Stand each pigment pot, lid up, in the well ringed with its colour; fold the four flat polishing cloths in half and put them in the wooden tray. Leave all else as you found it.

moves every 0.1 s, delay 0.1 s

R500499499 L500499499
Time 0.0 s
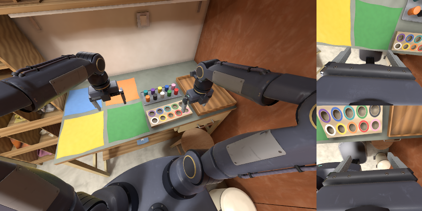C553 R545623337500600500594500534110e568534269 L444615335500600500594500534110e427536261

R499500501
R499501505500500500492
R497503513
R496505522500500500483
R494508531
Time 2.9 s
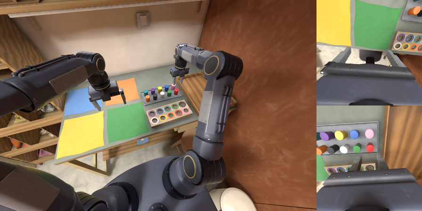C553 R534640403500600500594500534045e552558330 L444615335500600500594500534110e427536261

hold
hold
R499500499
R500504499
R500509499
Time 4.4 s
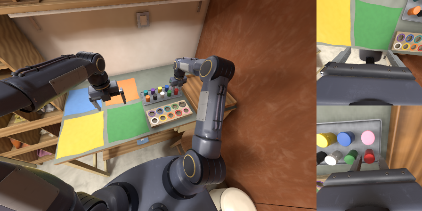C553 R535661404500600500594500534045e552566336 L444615335500600500594500534110e427535261

hold
R500499499
R500499499500500500496
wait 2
R500499499500500500496
hold
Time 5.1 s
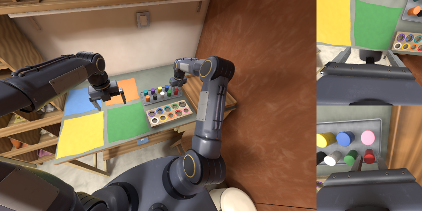C553 R535661404500600500594500534037e552566336 L444615335500600500594500534110e427536261

R499499499500500500496
hold
R499499499500500500496
R500499499
R500499499500500500496
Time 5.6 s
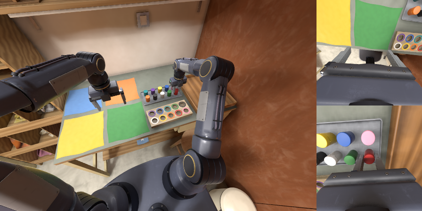C553 R534661404500600500594500534031e552566336 L444615335500600500594500534110e427536261

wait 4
R500495499
R500490499
R500481499
R500473498
R499465498
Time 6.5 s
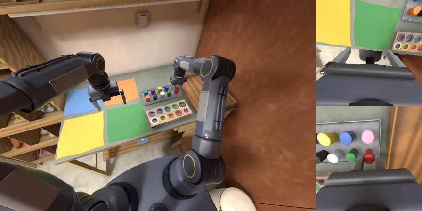C553 R535655404500600500594500534031e552563334 L444615335500600500594500534110e427535261

R499461494
R499467481
R500476466
R500487456
R500495451
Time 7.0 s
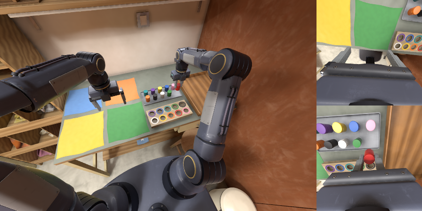C553 R534641392500600500594500534031e555551322 L444615335500600500594500534110e427536261

R499499449
R499500449
R499499450
R500500449
R500506454
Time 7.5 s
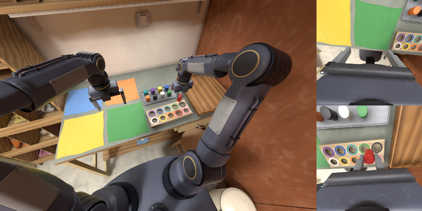C553 R534641367500600500594500534031e560540305 L444615335500600500594500534110e427536261

R499514460
R499521475
R500523489
R500519497
R500512499
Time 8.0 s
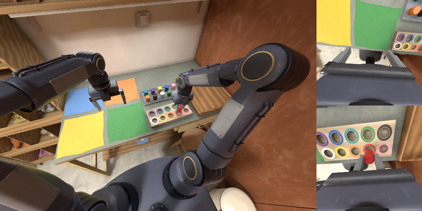C553 R534651355500600500594500534031e560540303 L444615335500600500594500534110e427536261

R500505499
hold
hold
hold
R500503499
R500507499
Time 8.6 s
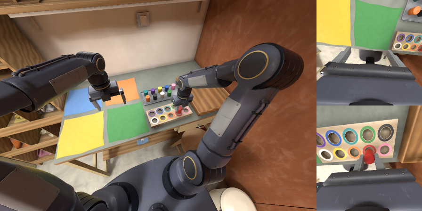C553 R534653355500600500594500534031e560540304 L444615335500600500594500534110e427536261

R500510499e502505508
R500511499
R500511499
R500509499
hold
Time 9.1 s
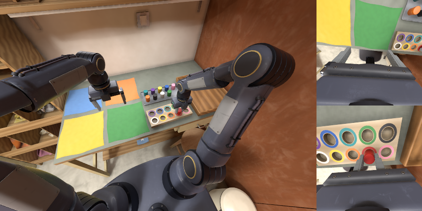C553 R534658355500600500594500534031e560542308 L444614335500600500594500534110e427536261

R500501499
hold
hold
R500499499500500500514
hold
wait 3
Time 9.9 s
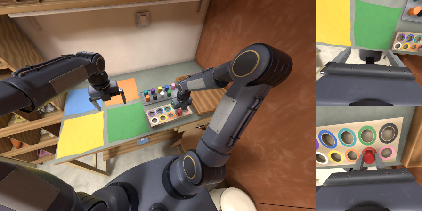C553 R534659355500600500594500534045e560543309 L444614335500600500594500534110e427536261

hold
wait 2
R500495499
R500490499
R500482499
R499475501
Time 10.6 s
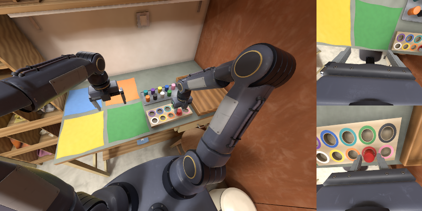C553 R534655355500600500594500534045e560541306 L444614335500600500594500534110e427536261

R496472511
R492475523
R489485536
R487495542
R486499547
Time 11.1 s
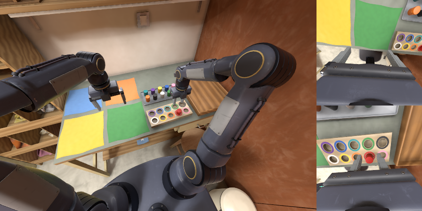C553 R531646367500600499594500534045e559541307 L444614335500600500594500534110e427536261

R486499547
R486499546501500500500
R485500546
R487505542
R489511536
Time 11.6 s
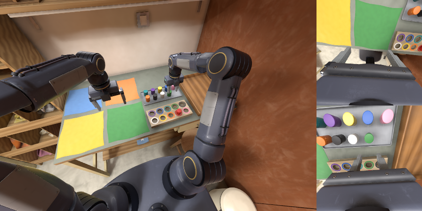C553 R524646391500600499594500534045e552552324 L444614335500600500594500534110e427536261

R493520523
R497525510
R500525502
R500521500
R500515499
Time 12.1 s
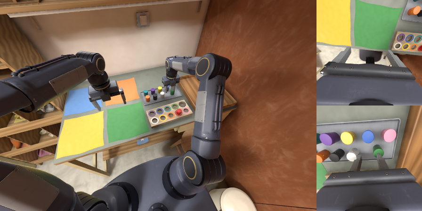C553 R521656400500600500594500534045e547562335 L444614335500600500594500534110e427536261

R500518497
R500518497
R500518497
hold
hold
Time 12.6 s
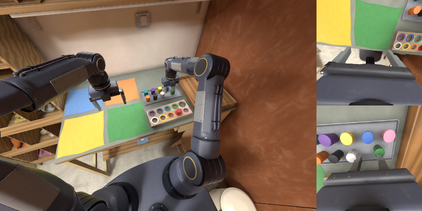C553 R521657401503600502594497533045e546562336 L444615336500600500594500534110e428536263

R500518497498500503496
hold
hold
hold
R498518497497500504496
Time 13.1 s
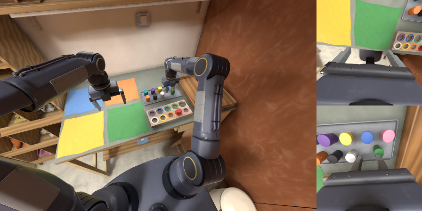C553 R522657401503600503594496533041e546562336 L444614336500600500594500534110e427536262

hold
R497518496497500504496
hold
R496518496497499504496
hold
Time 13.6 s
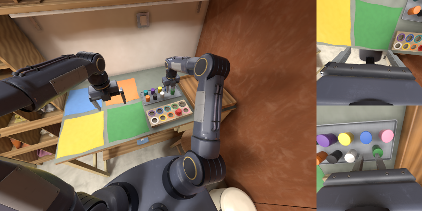C553 R522656401503600502594496533032e546562336 L444614336500600500594500534110e427536262

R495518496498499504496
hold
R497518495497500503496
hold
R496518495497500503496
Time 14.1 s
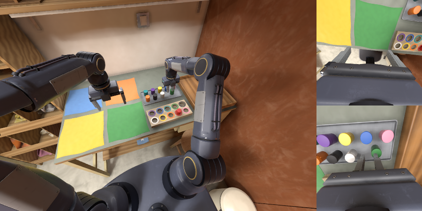C553 R522656401503600502594496533026e546562336 L444614336500600500594500534110e427536262

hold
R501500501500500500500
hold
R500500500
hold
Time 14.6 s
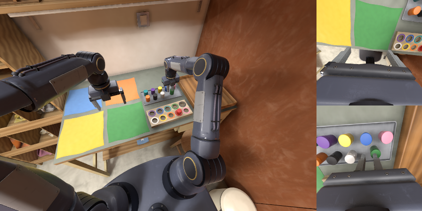C553 R522656401505600502594495533022e545562334 L444614335500600500594500534110e427536261

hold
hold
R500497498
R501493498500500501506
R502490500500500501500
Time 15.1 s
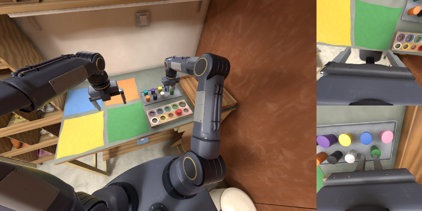C553 R522655401503600502594496533022e546561334 L444614335500600500594500534110e427535261

R504490501499500501518
R507493503499500502500
R509496505499500503513
R509498505499500503500
R507499504499499502500
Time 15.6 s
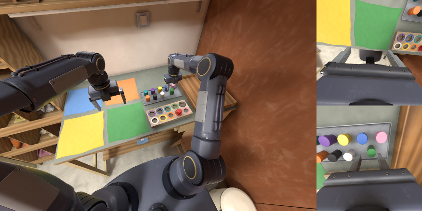C553 R526652403500600500594500533048e549562334 L444614335500600500594500534110e427535261

R504499501
hold
hold
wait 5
R500502500
R499505500500501499500
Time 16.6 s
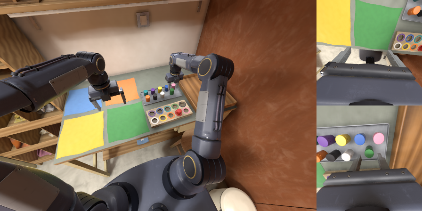C553 R527652403499600500594501534048e549563335 L444614335500600500594500534110e427535261

R499509500
R499512500
R500514499
R500513499
R500510499
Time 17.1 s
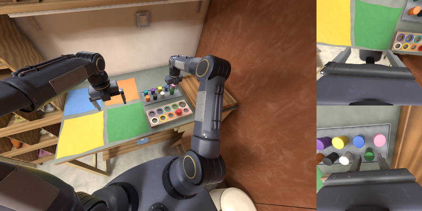C553 R526658404500600500594500533048e548566337 L444614335500600500594500534110e427536261

R500507499
hold
R500500499
hold
hold
R500499499500500500496
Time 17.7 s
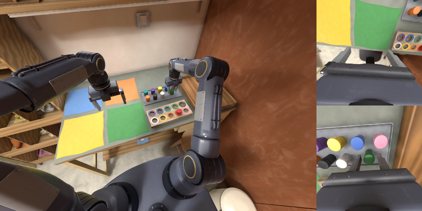C553 R527661404500600500594500533048e548566337 L444614335500600500594500534110e427535261

hold
hold
R499499499500500500496
hold
R500499499500500500496
hold
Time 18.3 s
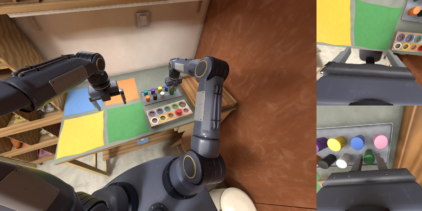C553 R527661404500600500594500533036e548566337 L444614335500600500594500534110e427536261

R500499499500500500496
hold
R499500499500500500496
hold
hold
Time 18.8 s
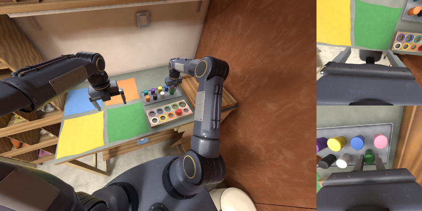C553 R527661404500600499594500533031e548567338 L444614335500600500594500534110e427536261

hold
R500500499501500500496
hold
R500500499500500500500
hold
hold
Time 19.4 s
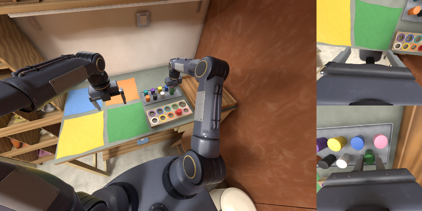C553 R527661404500600500594500533031e548566338 L444614335500600500594500534110e427536261

R500496499
R500492499
R500484499
R500477499
R500469499
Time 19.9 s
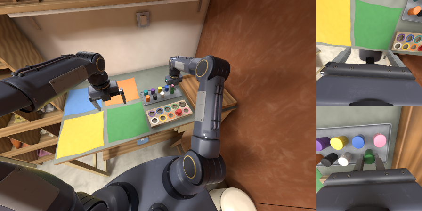C553 R527657404500600500594500533031e548565337 L444614335500600500594500534110e427536261

R500463497
R500461490
R501465480
R502477467
R503489457
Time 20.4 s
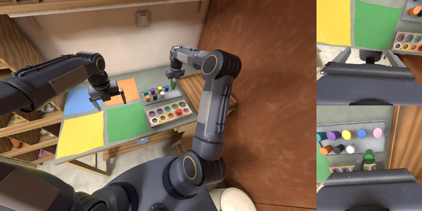C553 R527640399500600500594500533031e550557329 L444614335500600500594500534110e427535261

R503497453
R504499453
R504503454
R503507458
R501515469
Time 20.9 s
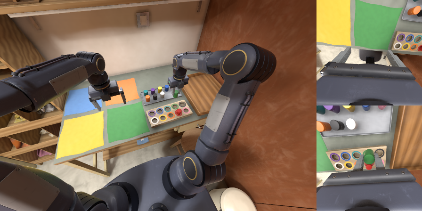C553 R529640374500600500594500533031e557543311 L444614335500600500594500534110e427536261

R501522481
R500526490
R500523496
R500517499
R501510499
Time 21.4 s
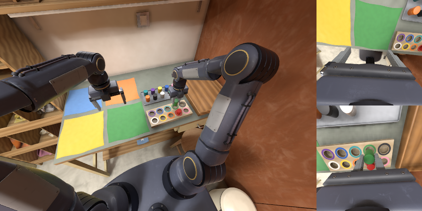C553 R529651369500600500594500533031e556544312 L444614335500600500594500534110e427536261

R500504499
hold
hold
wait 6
R500501499
R500503499
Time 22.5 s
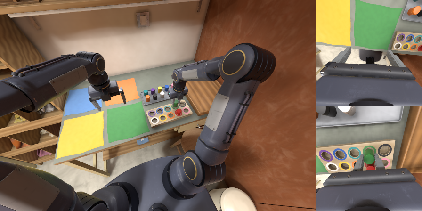C553 R529653369500600500594500533031e556545314 L444614335500600500594500534110e427536261

R501506499
R500508499
R500510499
R500510499
R500508499
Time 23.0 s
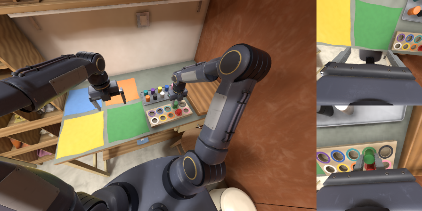C553 R529658369500600500594500533031e555546317 L444614335500600500594500534110e427536261

R500505499
hold
hold
hold
R500500499500500500515
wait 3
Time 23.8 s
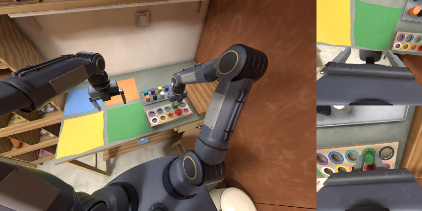C553 R529659369500600500594500533036e555547318 L444614335500600500594500534110e427536261

hold
hold
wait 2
R499496499
R499491499
R500484499
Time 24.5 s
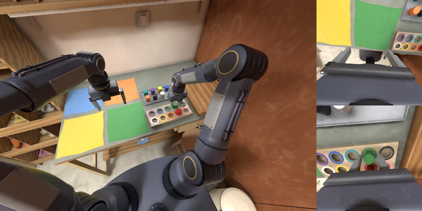C553 R529658369500600500594500533046e555547317 L444614335500600500594500534110e427536261

R500478499
R500471503
R500469509
R500475522
R501485534
